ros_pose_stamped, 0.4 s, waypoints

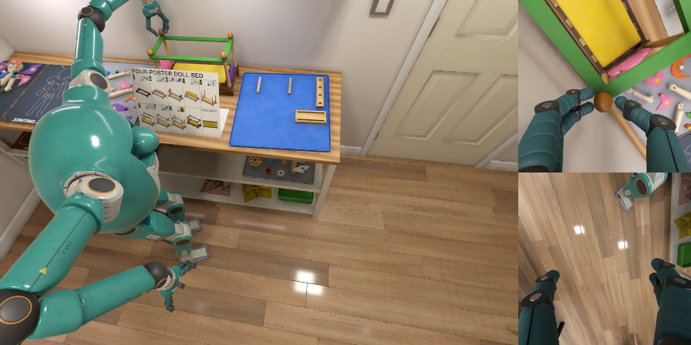R 112 -456 64, 1 1 -100, 64 77 1, 126, tips 0 -75 146, 12 74 147, -12 74 147. L 320 741 248, 1 -1 -100, -92 -38 0, 29, tips 0 24 145, 12 -22 146, -12 -23 146. Base. Camera 365 -686 1024, 14 49 -86, 93 -36 -5
right_pose: {position: {x: 0.1119, y: -0.4555, z: 0.0642}, orientation: {x: 0.342, y: 0.940, z: 0.005, w: 0.002}}
right_gripper: {position: 0.1261}
right_thumb: {thumb_x: 0.0000, thumb_y: -0.0749, thumb_z: 0.1456}
right_index: {index_x: 0.0115, index_y: 0.0737, index_z: 0.1467}
right_middle: {middle_x: -0.0115, middle_y: 0.0737, middle_z: 0.1467}
left_pose: {position: {x: 0.3197, y: 0.7408, z: 0.2483}, orientation: {x: 0.832, y: -0.555, z: 0.005, w: 0.002}}
left_gripper: {position: 0.0290}
left_thumb: {thumb_x: 0.0000, thumb_y: 0.0237, thumb_z: 0.1455}
left_index: {index_x: 0.0115, index_y: -0.0223, index_z: 0.1462}
left_middle: {middle_x: -0.0115, middle_y: -0.0225, middle_z: 0.1460}
base: {forward: 0.0000, left: 0.0000, turn_left: 0.000}

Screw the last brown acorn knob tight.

right_index: {index_x: 0.0115, index_y: 0.0736, index_z: 0.1468}
right_middle: {middle_x: -0.0115, middle_y: 0.0736, middle_z: 0.1468}
left_pose: {position: {x: 0.3191, y: 0.7417, z: 0.2482}, orientation: {x: 0.775, y: -0.632, z: 0.006, w: 0.001}}
left_gripper: {position: 0.0167}
left_thumb: {thumb_x: 0.0000, thumb_y: 0.0159, thumb_z: 0.1445}
left_index: {index_x: 0.0115, index_y: -0.0165, index_z: 0.1457}
left_middle: {middle_x: -0.0115, middle_y: -0.0177, middle_z: 0.1461}
base: {forward: 0.0002, left: -0.0002, turn_left: 0.000}
